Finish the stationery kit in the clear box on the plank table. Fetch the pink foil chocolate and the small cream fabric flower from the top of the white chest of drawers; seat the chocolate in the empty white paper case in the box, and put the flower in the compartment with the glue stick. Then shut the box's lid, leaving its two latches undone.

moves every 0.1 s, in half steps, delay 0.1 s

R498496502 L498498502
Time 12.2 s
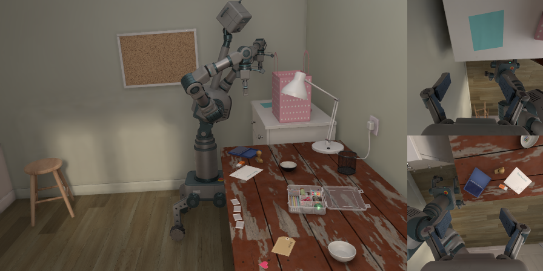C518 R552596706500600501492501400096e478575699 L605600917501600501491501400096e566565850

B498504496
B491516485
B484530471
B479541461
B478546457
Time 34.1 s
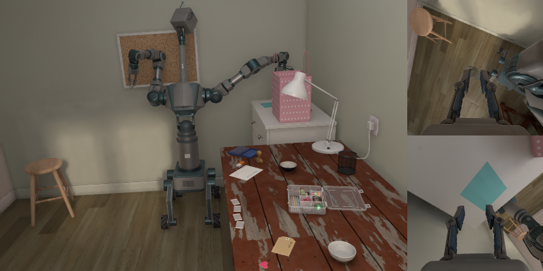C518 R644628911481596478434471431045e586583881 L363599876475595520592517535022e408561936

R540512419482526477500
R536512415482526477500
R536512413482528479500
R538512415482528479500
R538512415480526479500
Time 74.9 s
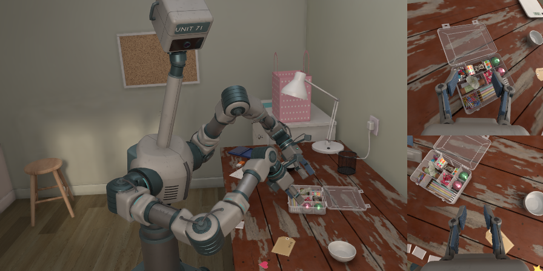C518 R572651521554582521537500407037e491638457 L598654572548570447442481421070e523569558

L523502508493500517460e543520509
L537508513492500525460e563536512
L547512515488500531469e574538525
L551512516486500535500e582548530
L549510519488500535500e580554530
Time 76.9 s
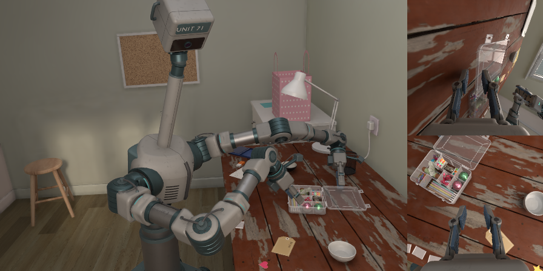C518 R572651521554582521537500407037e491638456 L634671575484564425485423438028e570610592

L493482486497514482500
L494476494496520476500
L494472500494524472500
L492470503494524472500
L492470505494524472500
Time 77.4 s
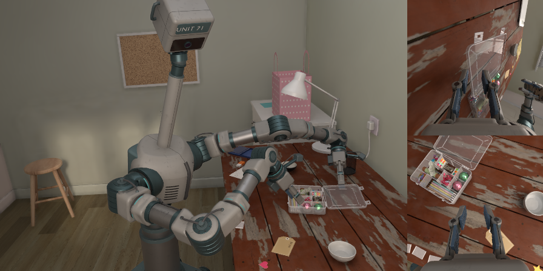C518 R572651521554582521537500407037e491638456 L633666573484564425461426445028e568606590

L490470503494524472500
L488472505494524472500
L486472505494524470500
L484472505494524470500
L482472503494524472500
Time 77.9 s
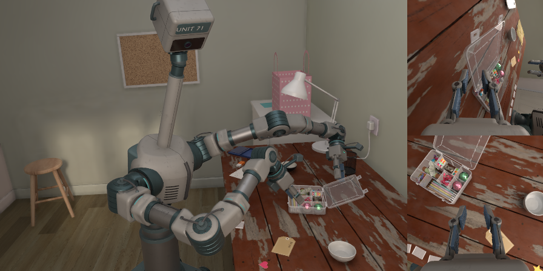C518 R572651521554582521537500407037e491638456 L631660575484564425432438461028e566600590

L482474505494526472500
L480476507494526472500
L478476508494524472500
L476478506494524472500
L476480506494524472500e492484505
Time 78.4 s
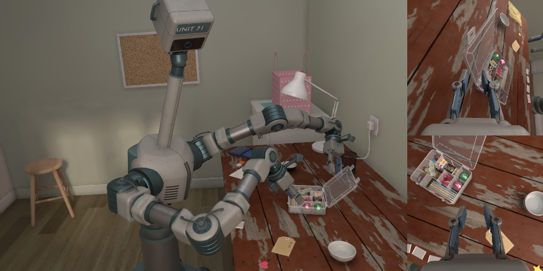C518 R572651521554582521537500407037e491638456 L626654577484564425410460485028e563594589

L474482506494524472500
L474484508494524472500
L474484508494526470500
L472486508494526472500
L472488506494524472500
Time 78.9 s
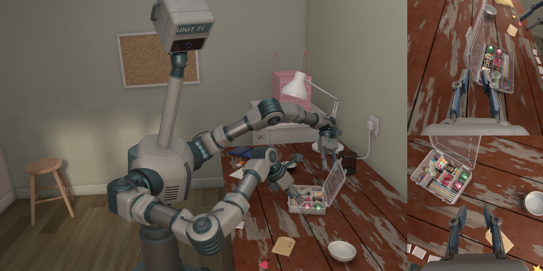C518 R572651521554582521537500407037e491638456 L620650579484564425401485509028e559588589

L472490504494524472500
L470492502494524472500
L470494502494524472500
L470496502494524470500
L470498502494526472500
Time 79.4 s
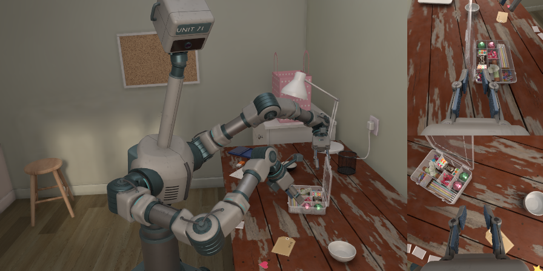C518 R572651521554582521537500407037e491638456 L614649580484564425405510528028e555582587

L470500500494526472500
L472502500494524472500
L472502500494524472500
L472504502494524472500
L474508502494524470500
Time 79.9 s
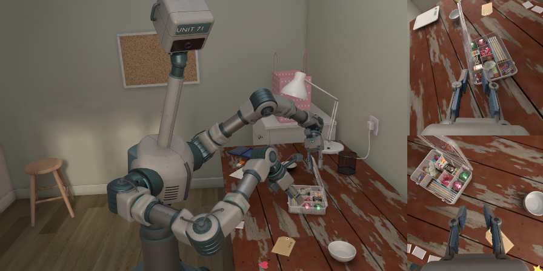C518 R572651521554582521537500407037e491638456 L606651580484564425420536548028e552578587

L474510502494524470500
L474510500494524472500e503508484
L476510500494524472500e505510482
L478514500496524472500
L478516500494524472500
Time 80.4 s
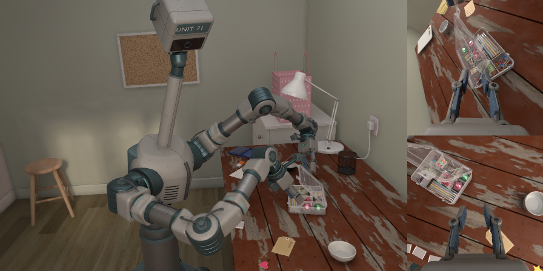C518 R572651521554582521537500407037e491638457 L600655581484564425445558560028e551577585

L478516500494524472500e509516489
L482516501494524470500e508520477
L484518499494524470500e509516489
L484518499494524472500
L484518501494524472500
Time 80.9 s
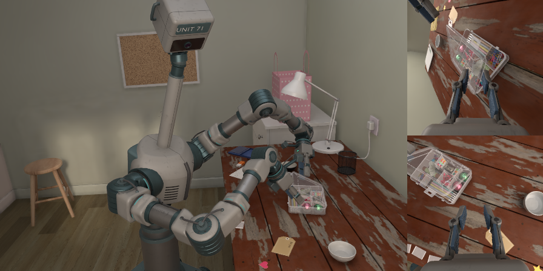C518 R572651521554582521537500407037e491638457 L596660581484564425477572566028e552579583

L486516503494524474500
L490510507496520478500
L495506510497514482500e510512501
L497504510497510486500e513520491
L497506508499508490500e515524489
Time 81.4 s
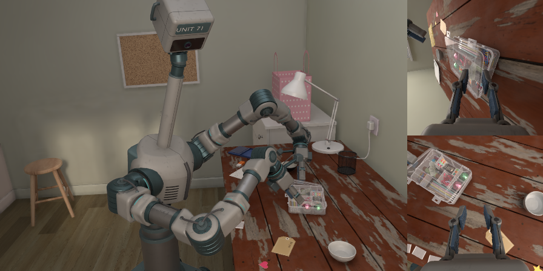C518 R572651521554582521537500407037e491638457 L594665582484564425504577564028e553580584

L498506506500506494500e512518495
L498504506500504496500
L498502504
L498502504500500498500
L501498512500502498500
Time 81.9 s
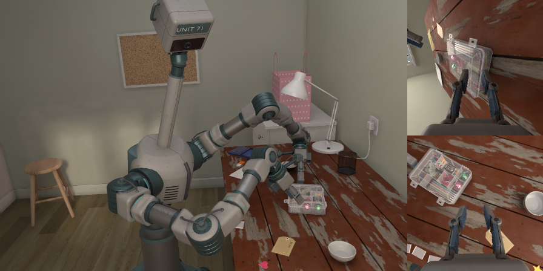C518 R572651521554582521537500407037e491638457 L594667584484564425511577563028e555582584

L502490522
L505474536
L508456550
L510436557
L510424557
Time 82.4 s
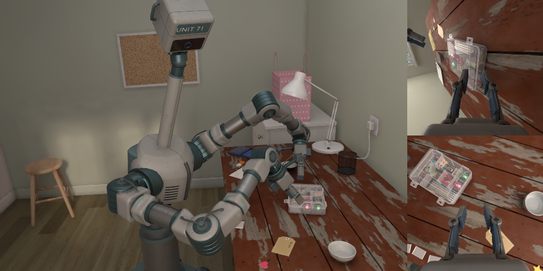C518 R572651521554582521537500407037e491638457 L596661593484564425512576563028e555580591

L507430546e489478543
L504446534
L501468518
hold
hold
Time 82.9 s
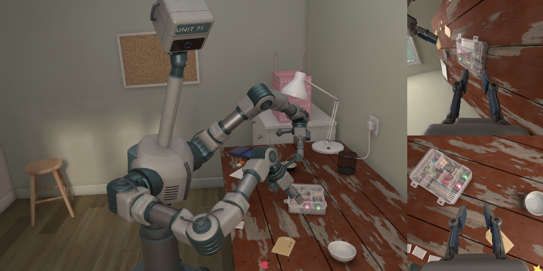C518 R572651521554582521537500407037e491638456 L598647603484565425512576564028e552576597

hold
hold
hold
hold
hold
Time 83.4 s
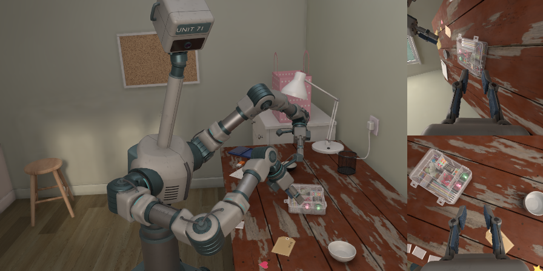C518 R572651521554582521537500407037e491638456 L598647603484564425512576563028e552576597

hold
hold
hold
hold
hold
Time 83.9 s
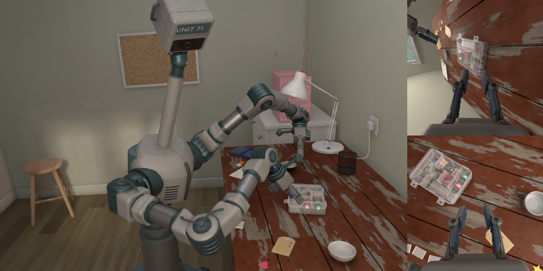C518 R572651521554582521537500407037e491638456 L598647603484564425512576563028e552576597

done
